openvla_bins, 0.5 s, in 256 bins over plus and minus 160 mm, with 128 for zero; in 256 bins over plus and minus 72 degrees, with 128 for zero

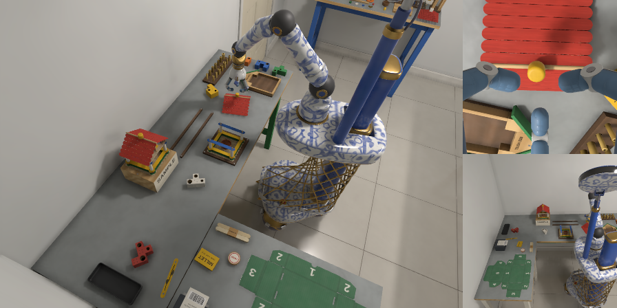R 30 -358 1594, -3 60 80, -80 -49 34, 40, tips 0 -28 133, 24 14 133, -24 14 133. Base. Camera 1183, 3 -60 -80

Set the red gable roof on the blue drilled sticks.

129 126 130 127 129 129 71 128 128 128 128 128 128 128 128 128 128 128 128
